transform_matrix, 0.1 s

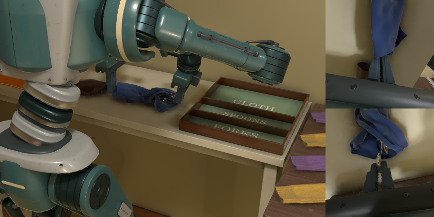R 402 -191 40, 18 24 -95, 98 -1 19, 8. L 400 45 28, -1 0 -100, -100 6 1, 2. Base. Camera -886 -650 719, 82 33 -46, 38 -93 1
right matrix: -0.041 0.982 0.183 0.402 0.970 -0.005 0.244 -0.191 0.241 0.187 -0.952 0.040; gripper: 0.008
left matrix: -0.061 -0.998 -0.014 0.400 -0.998 0.061 0.002 0.045 -0.001 0.014 -1.000 0.028; gripper: 0.002
base: 0.000 0.000 0.000

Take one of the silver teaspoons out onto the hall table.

right matrix: -0.039 0.982 0.183 0.402 0.970 -0.007 0.245 -0.193 0.241 0.187 -0.952 0.041; gripper: 0.005
left matrix: -0.062 -0.998 -0.014 0.400 -0.998 0.062 0.002 0.045 -0.001 0.014 -1.000 0.028; gripper: 0.000
